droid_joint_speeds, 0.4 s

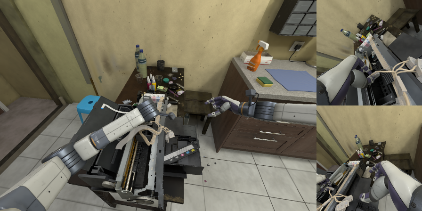R joints 111 60 -144 96 -141 -15 -60, 603 -247 1000, 7 82 -57, 100 -9 -1, 50, tips 15 3 124, 15 91 126, 6 44 74, -10 40 66, -21 39 59. L joints 49 17 -59 96 12 -92 48, 598 60 912, 5 21 -98, -100 7 -4, 0, tips 16 -37 124, 16 -58 126, 7 -45 63, -10 -43 56, -22 -42 52. Torso joints 733. Base. Camera 133 1 1451, 74 1 -68, 1 -100 0

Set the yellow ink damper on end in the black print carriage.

[0.00, 0.00, 0.00, 0.00, 0.00, 0.00, 0.00, 0.48, 0.000, 0.000, 0.000, 0.000, 0.000, 0.000, 0.000, 0.000, 0.000, 0.000, 0.000, 0.000, 0.000, 0.000, 0.000, -0.06, 0.00, -0.03, -0.08, -0.06, 0.12, 0.02, 1.00, -0.003, 0.001, 0.000, 0.002, 0.003, 0.000, 0.000, 0.000, 0.000, 0.000, 0.000, 0.000, 0.000, 0.000, 0.000, 0.000, 0.000, 0.000, 0.000]
